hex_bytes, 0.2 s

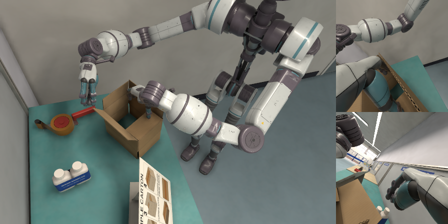R -242 822 653, 1 76 -65, 3 -65 -76, 0, tips 20 61 148, 35 56 151, 4 63 153. L -32 934 740, -1 100 2, 59 2 -80, 119, tips 23 9 152, 30 -130 153, 5 -130 154. Base. Camera 1137, 9 79 61, 99 -11 0

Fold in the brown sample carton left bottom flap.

8346DB69F82784A7A9FFF7E275484C8078788377FB83582781A8027F381E7FE8CD026800800800800800800800800800800800800
